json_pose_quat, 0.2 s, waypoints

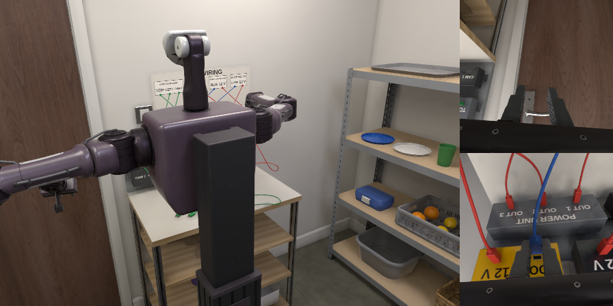R 668 -527 214, 52 -1 -86, 3 100 1, 15. L 484 366 211, 74 -18 -65, 23 97 0, 31. Base. Camera -783 367 792, 81 -46 -36, -50 -87 -2
{"right": {"position": [0.668, -0.527, 0.214], "rotation": [0.267, 0.015, 0.963, 0.000], "gripper": 0.015}, "left": {"position": [0.484, 0.366, 0.211], "rotation": [0.416, 0.103, 0.902, -0.050], "gripper": 0.031}, "base": [0.000, 0.000, 0.000]}

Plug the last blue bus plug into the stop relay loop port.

{"right": {"position": [0.675, -0.527, 0.215], "rotation": [0.267, 0.015, 0.963, -0.002], "gripper": 0.000}, "left": {"position": [0.485, 0.367, 0.211]}}
